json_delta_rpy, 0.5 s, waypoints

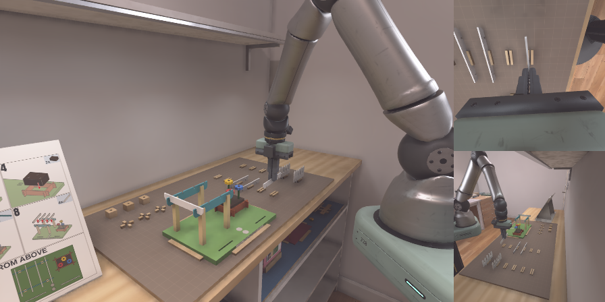R 243 -356 879, 1 0 -100, -72 69 0, 2. Base. Camera 521 447 1202, -15 -95 -27, -99 15 0

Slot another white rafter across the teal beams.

{"arm": {"position": {"x": 79.0, "y": 58.9, "z": 48.7}, "rotation": {"roll": 0.2, "pitch": 0.4, "yaw": 29.3}, "grip": 0.00}, "base": {"forward": 0.1, "left": 0.2, "turn_left": 0.0}}
